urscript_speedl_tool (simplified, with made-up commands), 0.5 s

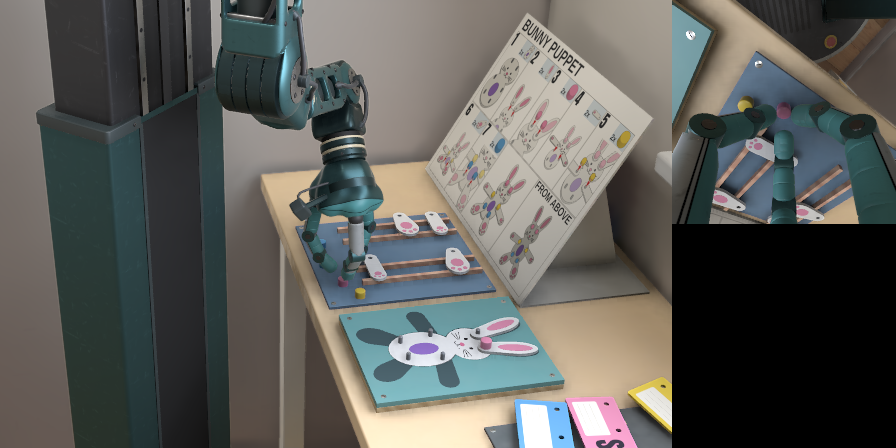R 32 797 1329, 0 100 0, -32 0 95, 17, tips 0 -17 153, 14 8 152, -15 9 153. Base. Camera 831, 1 48 88, 100 -3 0

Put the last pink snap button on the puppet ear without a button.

speedl(in_tool([0.001, 0.000, 0.031, 0.00, 0.00, 0.00]), a=5)
rq_move(225)
set_thumb([0.000, 0.000, 0.000])
set_index([0.000, 0.000, 0.000])
set_middle([0.000, 0.000, 0.000])
set_base([0.000, 0.000, 0.000])
